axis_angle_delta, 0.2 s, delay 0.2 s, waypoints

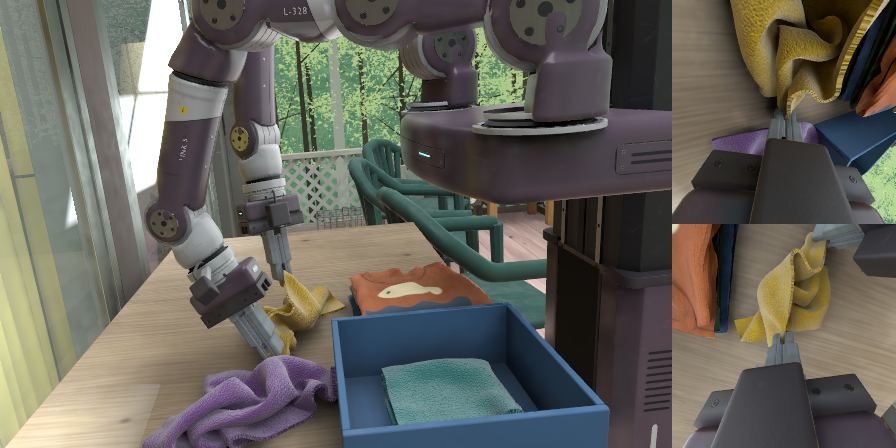R 358 -98 84, -9 17 -98, 91 42 -1, 4. L 374 54 27, -47 8 -88, -87 15 48, 5. Base. Camera 307 716 373, -5 -96 -26, -99 8 -8

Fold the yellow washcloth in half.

right position: 0.2 -0.4 0.4; rotation: -0.45 0.17 -0.88 3.0; gripper: 0.0
left position: 0.0 0.0 1.5; rotation: -0.11 -0.96 0.27 3.7; gripper: 0.0
base: 0.0 0.0 0.0
